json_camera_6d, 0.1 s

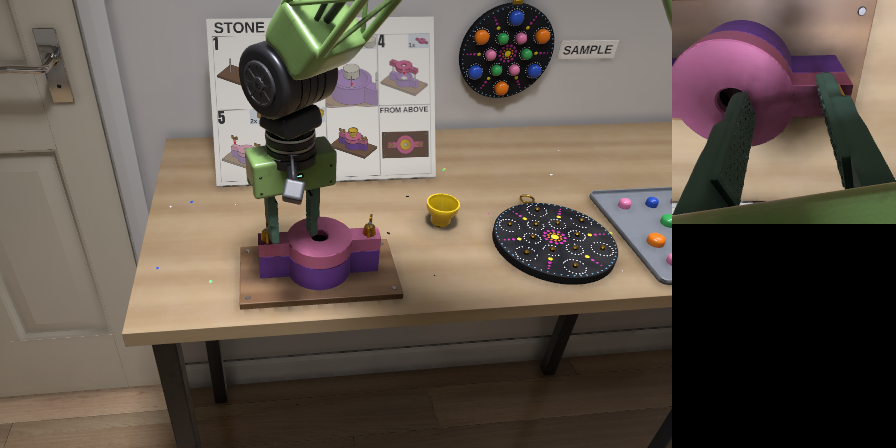R -61 15 825, -2 80 61, -94 19 -29, 45. Base. Camera 605, 3 -80 -60
{"arm": {"position": [-0.061, 0.015, 0.825], "rotation": [0.350, 0.574, -0.740, -0.936, 0.195, -0.292], "gripper": 0.045}, "base": [0.000, 0.000, 0.000]}

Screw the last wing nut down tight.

{"arm": {"position": [-0.078, 0.015, 0.825], "rotation": [0.352, 0.573, -0.741, -0.936, 0.195, -0.294], "gripper": 0.046}, "base": [0.000, 0.000, 0.000]}
